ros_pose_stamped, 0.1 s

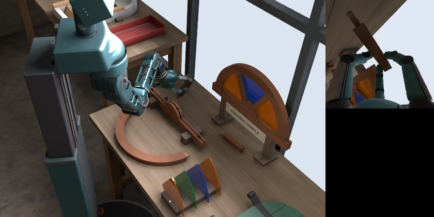R 421 440 140, 83 25 -49, 33 48 81, 32, tips 0 -26 152, 18 10 154, -23 13 153. Base. Camera 165 -1033 1329, 7 74 -67, 100 -10 -1
pose: {position: {x: 0.4213, y: 0.4402, z: 0.1396}, orientation: {x: 0.375, y: 0.777, z: 0.343, w: 0.372}}
gripper: {position: 0.0323}
thumb: {thumb_x: 0.0000, thumb_y: -0.0261, thumb_z: 0.1524}
index: {index_x: 0.0182, index_y: 0.0105, index_z: 0.1537}
middle: {middle_x: -0.0228, middle_y: 0.0131, middle_z: 0.1529}
base: {forward: 0.0000, left: 0.0000, turn_left: 0.000}

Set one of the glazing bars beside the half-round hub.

pose: {position: {x: 0.4025, y: 0.4408, z: 0.1565}, orientation: {x: 0.305, y: 0.782, z: 0.356, w: 0.411}}
gripper: {position: 0.0178}
thumb: {thumb_x: 0.0000, thumb_y: -0.0231, thumb_z: 0.1515}
index: {index_x: 0.0037, index_y: 0.0018, index_z: 0.1471}
middle: {middle_x: -0.0181, middle_y: 0.0104, middle_z: 0.1513}
